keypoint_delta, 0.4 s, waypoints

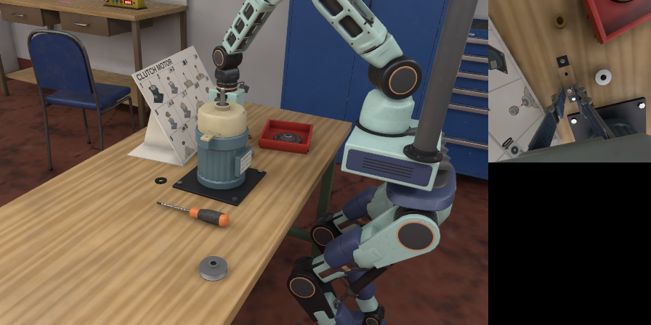R -36 574 1221, 0 100 0, 90 0 -43, 23. Base. Camera 606, 2 46 89, 100 -4 0

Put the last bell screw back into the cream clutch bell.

R500502500521499490480499510 B500500500
